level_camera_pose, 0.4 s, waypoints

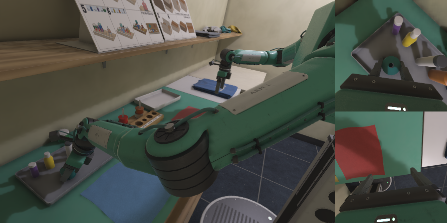R 369 384 1067, 0 100 0, 50 0 87, 110. L -300 524 454, -49 87 -5, -9 1 100, 47. Base. Camera 546, 5 48 88, 99 -10 0
R592596517500600500550500587110 L425631364451587495491501600047 B500500500

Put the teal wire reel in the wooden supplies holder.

L426615365451587496492501600037
